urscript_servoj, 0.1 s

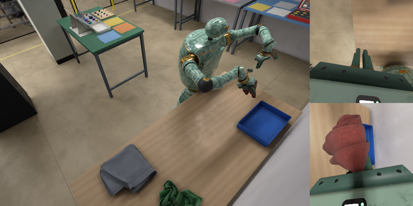R joints 111 35 -99 120 81 -72 14, 522 -51 1060, 58 33 -75, 77 8 63, 12. L joints 110 64 -92 122 138 -117 79, 409 281 1040, 0 1 -100, -31 -95 -1, 9. Torso joints 309. Base. Camera 725 -1112 1975, -52 41 -75, 68 73 -6
servoj([1.9435, 0.6191, -1.7329, 2.0876, 1.4146, -1.2594, 0.2358]) # right
rq_move(226) # right
servoj([1.9269, 1.1107, -1.6112, 2.1239, 2.4061, -2.0340, 1.3854]) # left
rq_move(235) # left
set_torso([0.309])
set_base([0.000, 0.000, 0.0000])

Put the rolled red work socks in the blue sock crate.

servoj([1.9500, 0.6105, -1.7351, 2.0832, 1.4280, -1.2719, 0.2585]) # right
rq_move(240) # right
rq_move(233) # left
set_base([0.000, 0.000, -0.0001])
